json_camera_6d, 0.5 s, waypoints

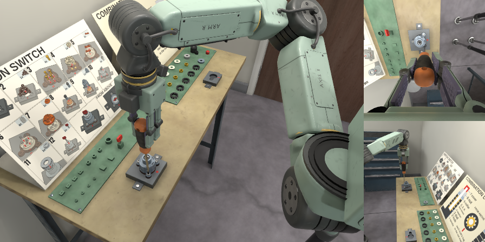R -84 26 599, -4 71 70, 87 37 -32, 30. Base. Camera 1457, 4 -71 -71
{"arm": {"position": [-0.084, 0.026, 0.599], "rotation": [0.490, -0.600, 0.632, 0.871, 0.370, -0.325], "gripper": 0.030}, "base": [0.000, 0.000, 0.000]}

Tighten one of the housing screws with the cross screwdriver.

{"arm": {"position": [-0.084, 0.022, 0.596], "rotation": [-0.123, -0.705, 0.699, 0.992, -0.059, 0.115], "gripper": 0.021}, "base": [0.000, 0.000, 0.000]}
